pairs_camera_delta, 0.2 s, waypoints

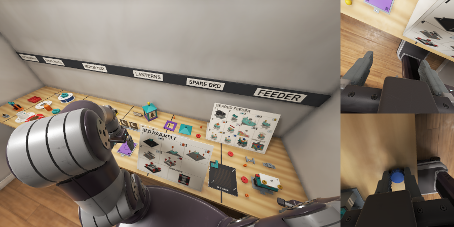R 578 522 571, 1 73 68, -29 65 -70, 28. L -245 166 573, 0 72 69, 100 6 -6, 94. Base. Camera 1586, 0 -73 -69

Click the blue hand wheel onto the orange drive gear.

R: position x=+0 y=-11 z=-10 grip=-10 | L: position x=+0 y=+0 z=+0 | base forward=+0 left=+0 turn_left=+0.0
